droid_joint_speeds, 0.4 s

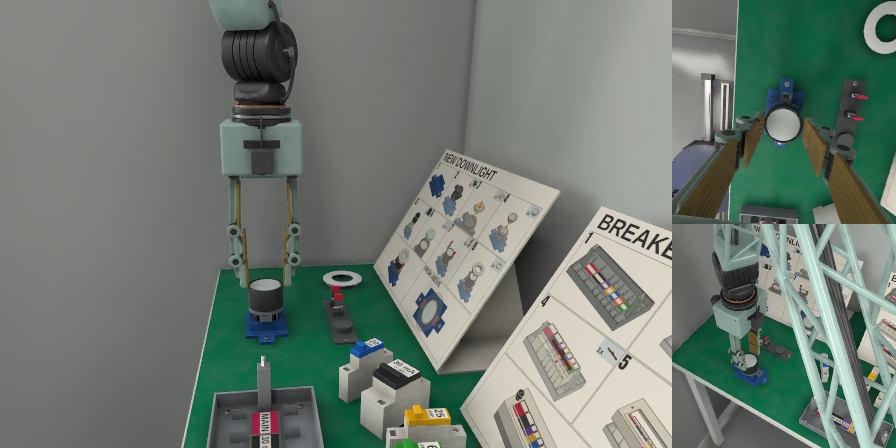R joints 35 42 112 0 26 147, 615 -407 100, 0 0 -100, -2 -100 0, 57. Torso joints 164. Base. Camera -162 -405 399, 95 -14 -27, -15 -99 1

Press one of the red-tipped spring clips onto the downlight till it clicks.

[0.00, -0.03, -0.01, 0.00, 0.04, 0.00, 0.68, 0.000, 0.000, 0.000, 0.000]
